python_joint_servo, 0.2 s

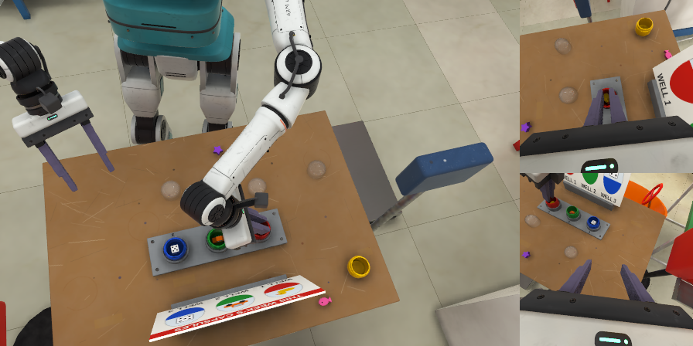R joints 50 35 -45 116 -126 88 21, 510 -93 141, 43 34 -84, 62 -78 0, 71. L joints 82 17 -96 51 -109 103 142, 564 282 54, -15 47 -87, 95 31 0, 14. Torso joints 373. Base. Camera 835 212 925, -42 6 -91, -5 99 9
right.servo_j([0.875, 0.611, -0.793, 2.033, -2.205, 1.541, 0.366])
right.gripper.move(0.071)
left.servo_j([1.437, 0.292, -1.671, 0.888, -1.898, 1.797, 2.484])
left.gripper.move(0.014)
torso.move(0.373)
base.move(0.000, 0.000, 0.000)

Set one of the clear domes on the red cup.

left.servo_j([1.444, 0.293, -1.669, 0.893, -1.895, 1.804, 2.483])
left.gripper.move(0.053)
